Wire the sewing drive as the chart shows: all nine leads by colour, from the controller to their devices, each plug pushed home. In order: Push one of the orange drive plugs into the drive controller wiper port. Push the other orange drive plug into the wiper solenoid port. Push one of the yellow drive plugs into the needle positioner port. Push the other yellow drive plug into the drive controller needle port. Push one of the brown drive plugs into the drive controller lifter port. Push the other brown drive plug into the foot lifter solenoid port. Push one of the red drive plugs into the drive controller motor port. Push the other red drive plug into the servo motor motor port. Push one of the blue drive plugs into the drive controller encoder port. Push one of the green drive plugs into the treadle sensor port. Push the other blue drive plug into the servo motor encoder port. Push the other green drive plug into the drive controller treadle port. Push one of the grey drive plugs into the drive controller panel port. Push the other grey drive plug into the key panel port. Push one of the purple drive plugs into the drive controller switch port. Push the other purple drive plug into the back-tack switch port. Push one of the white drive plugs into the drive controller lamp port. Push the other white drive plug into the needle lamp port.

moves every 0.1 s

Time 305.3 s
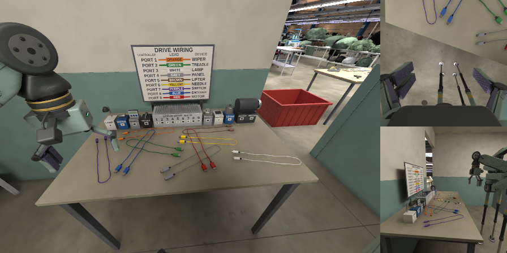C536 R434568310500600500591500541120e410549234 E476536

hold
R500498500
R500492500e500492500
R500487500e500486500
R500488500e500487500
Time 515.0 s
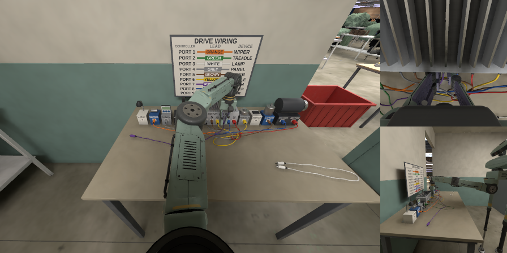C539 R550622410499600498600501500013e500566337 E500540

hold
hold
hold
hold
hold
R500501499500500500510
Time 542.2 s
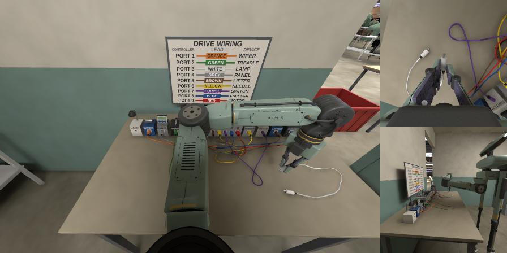C540 R590610326500600499439501579013e504567336 E500540

R471498516499457501500e470493499
R472500515500457501500e472494498
R472501515500457501500e471495497
R472501515499457501500e471495496
R472501516499457501500e471495495
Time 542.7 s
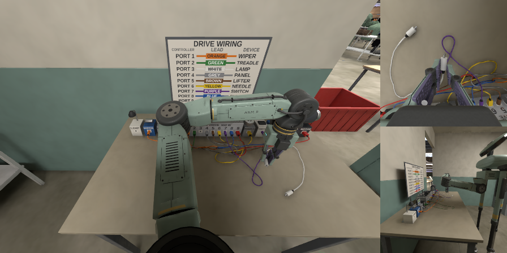C540 R575611334500600498401500511013e487564335 E500540

R472501516500456501500e472495494
R473501515500457500500e471493492
R472500515500457500500e472493491
R471500516499457500500e472493490
R472500516499456500500e474494490
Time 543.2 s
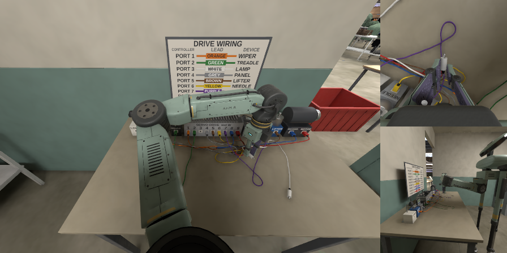C540 R561611342501600498418500443013e472561331 E500540

R472500515500456501500e475493489
R472501515500457501500e476492488
R472501515500457500500e476492487
R473500515500457500500e478492487
R473500515500457500500e479491486
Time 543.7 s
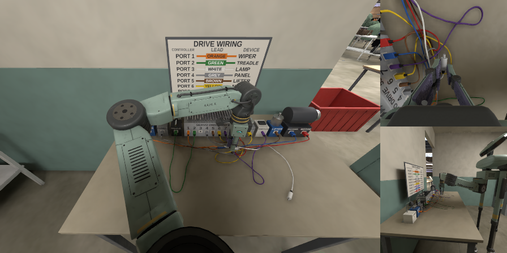C540 R545611351502600499492499400013e459557324 E500540

R472501516500456500500e481491486
R471501516500457500500e481491485
R472500516501457500500e483492486
R472500516501456500500e485490486
R472501515500457500500e487489486
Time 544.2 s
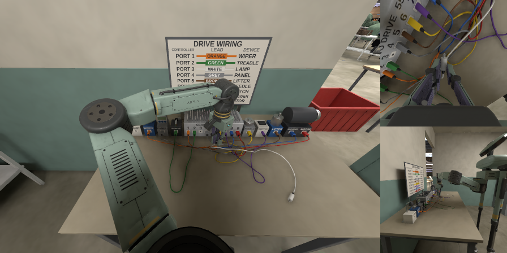C540 R530612359502600502567500425013e449553316 E500540

R472501515500457500500e486502490
R472501516501456500500e487508493
R472504519501457500500e490505494
R473509522500460501500e495498495
R482517524500473501500
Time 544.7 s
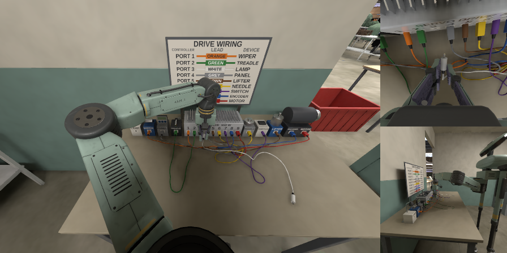C540 R515615369500600503600500492013e444553312 E500540

R492522525501487500500
R498519521501495500500
R500513515
R501506508
R501503504
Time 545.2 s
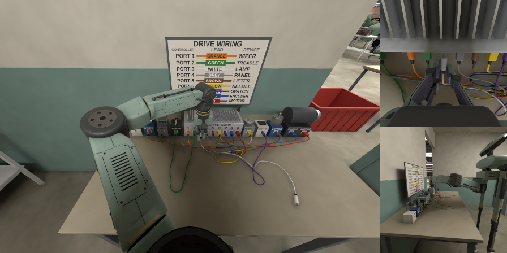C540 R514622377500600503600500499013e446558316 E500540

R500501502
hold
hold
hold
hold
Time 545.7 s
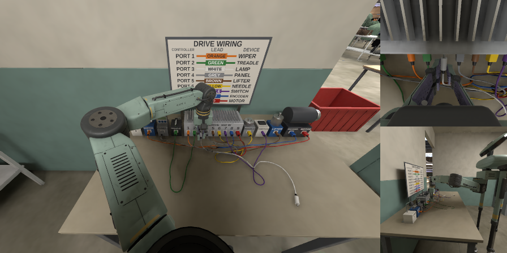C540 R514622378500600504600500499013e447558316 E500540

hold
hold
hold
R500500501500498500500
R500500503500496500500
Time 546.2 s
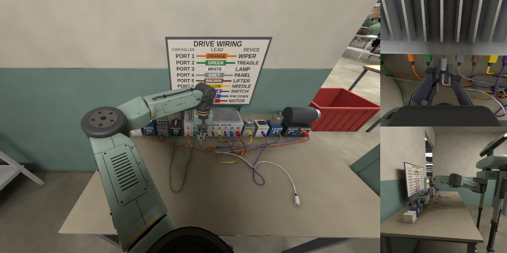C540 R514622378500600504600500501013e447558316 E500540

R500500504500496500500
R500500505
R500500506
R500500506
R500500506
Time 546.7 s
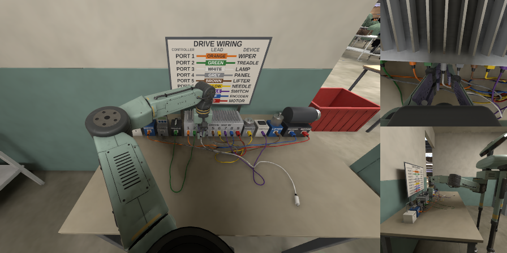C540 R514622381500600503600500504013e448559318 E500540

R500500506
R500500507e504497502
R500500507
R500500508
R500500510
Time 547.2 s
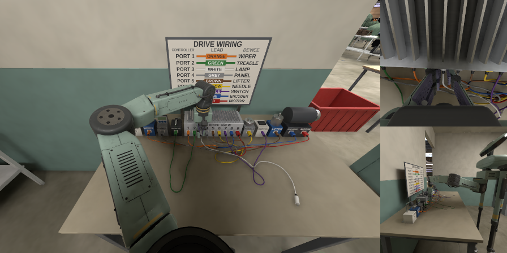C540 R514622383500600502600500504013e450559319 E500540

R500500510
R500500510
R500500512
R500500515
R500500514
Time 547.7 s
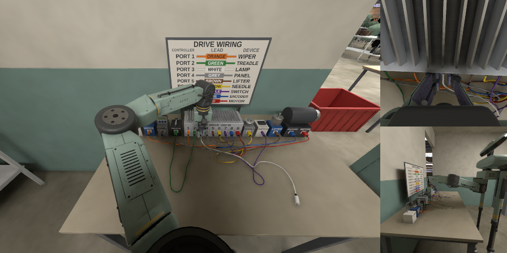C539 R514622384499600499600501503013e452560321 E500540

R500502501500500500500
hold
hold
hold
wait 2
R500501500500500500500
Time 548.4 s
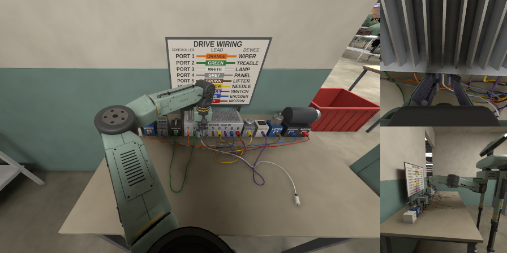C540 R514622384499600499600501503012e451560320 E500540

hold
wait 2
R500501500500500500510
R500501500500500500508
hold
R500501501501500500500
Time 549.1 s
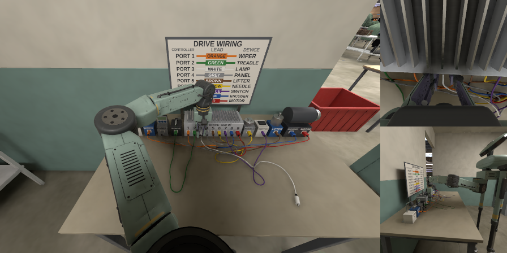C540 R514623384499600499600501503021e451560320 E500540

hold
hold
R500499500
R500497500
R500494500
R500488498
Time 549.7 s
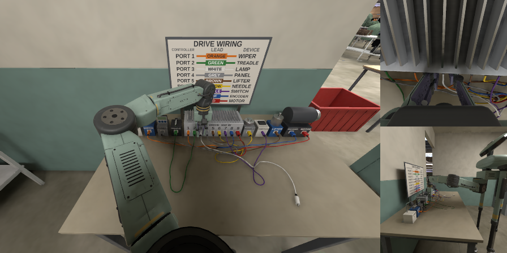C540 R514622384499600500600501503021e451559320 E500540

R500482496
R500480493
R500481490
R500488492
hold
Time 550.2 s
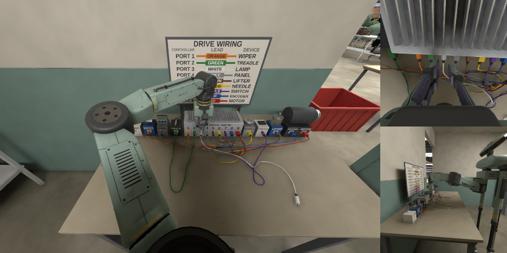C540 R514613381499600500600501503021e450555318 E500540

R500500500
hold
hold
hold
R504500493499503500536e499496498
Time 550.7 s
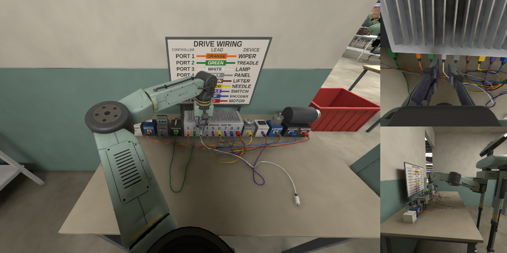C540 R515612380499600500600501503021e450555318 E500540

R509499483499506500500
R516497472499509499500
R521496464499513499500
R526496459499520500500e500496498
R530497458498526500500e503497501
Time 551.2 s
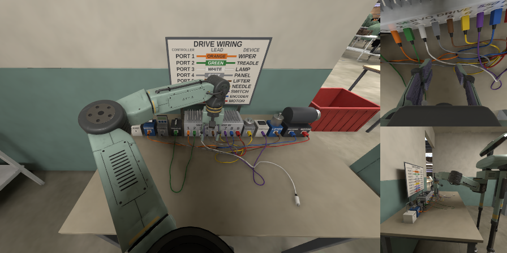C540 R525611363499600499597500476057e448553316 E500540

R532498463498532499500e509502507
R531499470499537499500e513506511
R531499475499539499500e515508513
R530499479499540499500e517509514
R529500480499540499500e517508513
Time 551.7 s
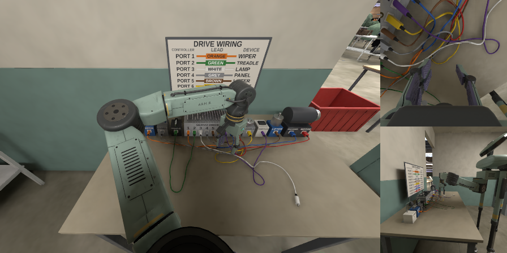C540 R542610348499600498559499419057e455556321 E500540

R529500479499540499500e519508513
R529499479499540498500e521508513
R530500479499540498500e523507513
R529500480500540499500
R528500480500540499500
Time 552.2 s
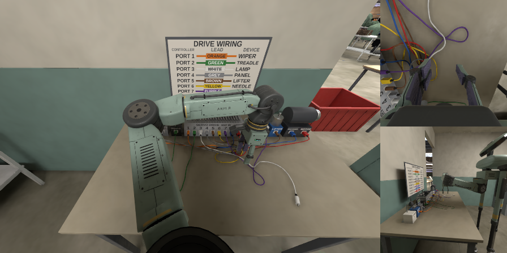C540 R557610337499600498488497401057e467559328 E500540

R529500479500540499500
R529500479500540499500e528505510
R529499480500539498500e529503508
R529499480499540498500e530506508
R530499479499541499500e532508508
